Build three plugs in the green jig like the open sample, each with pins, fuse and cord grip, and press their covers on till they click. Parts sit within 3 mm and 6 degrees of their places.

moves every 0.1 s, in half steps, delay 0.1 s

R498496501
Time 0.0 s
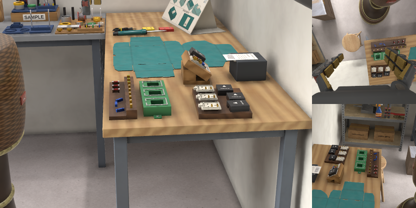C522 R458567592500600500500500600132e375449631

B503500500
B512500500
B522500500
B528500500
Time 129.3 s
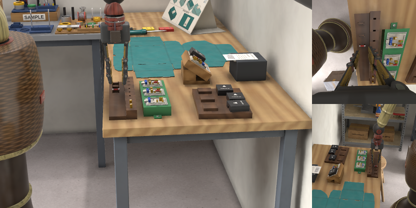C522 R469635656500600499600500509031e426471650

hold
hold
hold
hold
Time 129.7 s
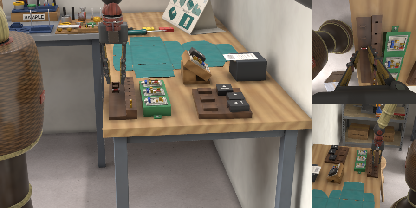C522 R468635659500600500600500509031e425471651

hold
R497514499
R497530497
R499532496
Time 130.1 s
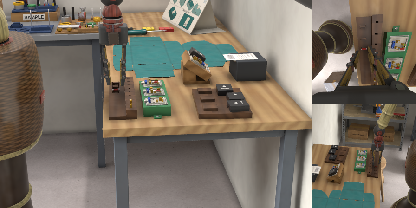C522 R467638659500600500600500509031e426472652

R499524496
R497510499
R497500499
hold
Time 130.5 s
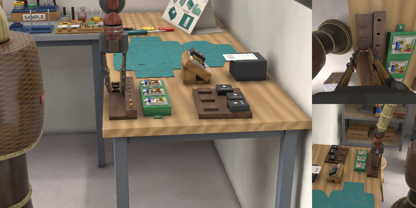C522 R468642659500600500600500508031e430476652

R497498499500500500469
hold
hold
hold
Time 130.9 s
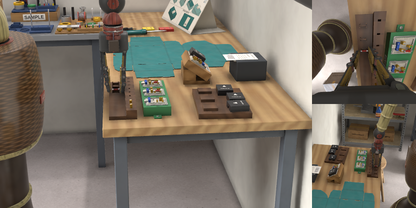C522 R468643659500600500600500508031e430476652

hold
hold
hold
hold
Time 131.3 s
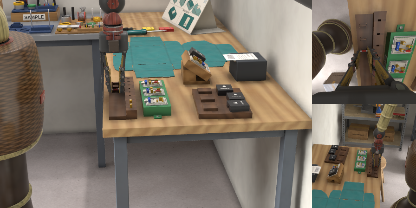C522 R468643659500600500600500509024e430476652

hold
hold
R499472498
R501450496
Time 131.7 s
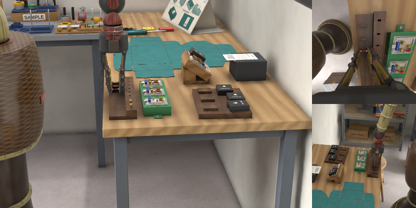C522 R468642659500600500600500509023e430476652

R510450486
R522464472
R542482453
R558494437
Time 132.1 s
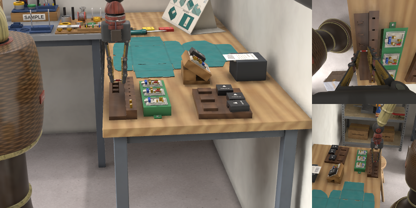C522 R471633655500600500600500509023e425470649

R563502429
R563500429
R561500430
R561500430
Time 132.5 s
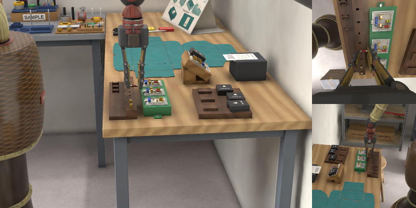C522 R486634640499600501600501508023e432474641

R560500432
R557500435
R547500445
R538498456
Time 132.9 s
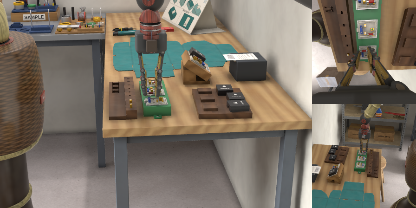C522 R499634625499600500600501508023e439479633

R524498471
R513498483
R506496494
hold
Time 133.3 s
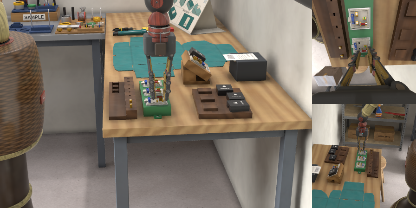C522 R504635620500600500600500509023e442482630

R498496501
hold
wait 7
R496502501
R496508501
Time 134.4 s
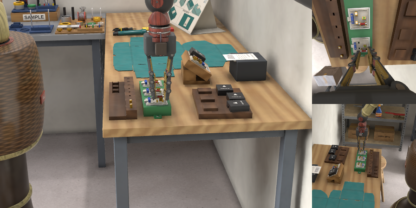C522 R504635620500600500600500508023e442482630

R498512501
R497512499
R497512499
R496516499
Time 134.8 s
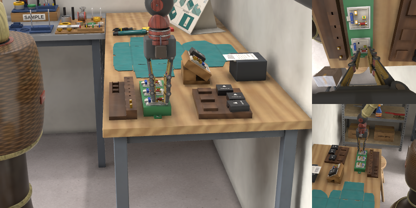C522 R504637620500600500600500509023e443483629

R496514501500500500500
hold
hold
R496504499
R496500499
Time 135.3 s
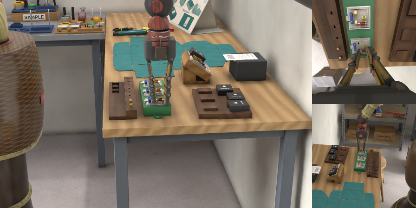C522 R504638620500600500600500509023e444484629

R496498499
R496498499500500500510
R496498501500500500505
hold
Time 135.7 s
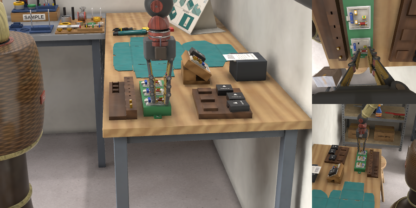C522 R504638620500600500600500509024e443484629

hold
hold
hold
hold
hold
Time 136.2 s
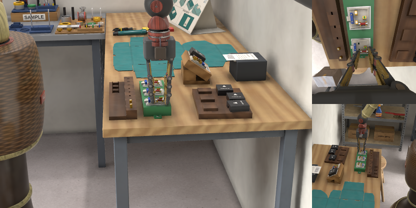C522 R504638620500600500600500509029e443484629

hold
R499488498
R497478499500496500488
R490472501500472500500
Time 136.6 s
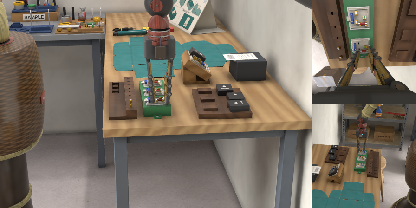C522 R504636620500600500600500509029e443483629

R482474502500448500500
R473482502500436500500
R468492504500432500500
R464498505500432500500
